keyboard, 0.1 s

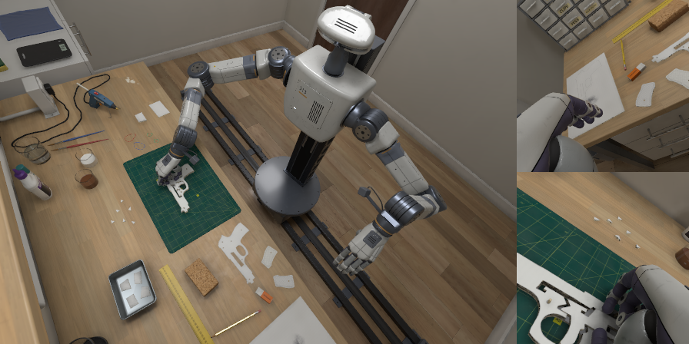R -251 938 515, 6 99 -10, -80 -1 -59, 9, tips 18 30 107, 18 63 108, 6 44 67, -10 42 59, -21 41 53. L 373 759 206, 0 100 0, 70 0 71, 96, tips 15 12 123, 21 -106 124, 4 -106 125, -13 -107 122, -28 -104 102. Base. Camera 948, 10 84 53, 99 -12 0

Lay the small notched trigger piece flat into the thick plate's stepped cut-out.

R> x2 thumb 1 -1 1 index -1 2 1
